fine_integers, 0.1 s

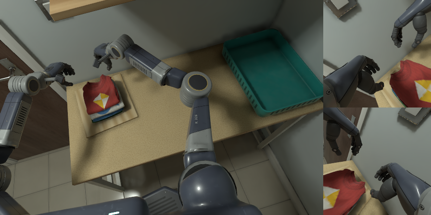R 741 -85 1003, 14 19 -97, 90 38 20, 37, tips 15 21 124, 21 73 125, 4 73 125, -13 74 122, -27 75 110. L 739 76 1002, 14 -19 -97, -91 37 -20, 37, tips 15 -21 124, 21 -73 126, 4 -73 125, -12 -73 122, -27 -75 109. Base. Camera 72 -141 1687, 45 -11 -88, -40 -91 -9
74147,-8457,100317,17020,25989,3715,3677,1494,2125,12410,2129,7294,12482,390,7309,12484,-1253,7360,12174,-2746,7546,10963,73897,7636,100225,-17172,25906,-3752,3674,1485,-2101,12438,2102,-7282,12551,378,-7268,12531,-1236,-7324,12162,-2736,-7500,10925,0,0,0

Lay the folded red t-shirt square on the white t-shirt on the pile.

73092,-8881,101238,17023,26018,3695,3696,1504,2105,12412,2126,7300,12479,393,7316,12481,-1249,7382,12170,-2741,7565,10962,72930,7918,101247,-17183,25924,-3745,3656,1497,-2138,12439,2097,-7227,12548,381,-7275,12528,-1233,-7331,12159,-2738,-7517,10925,-1,2,1
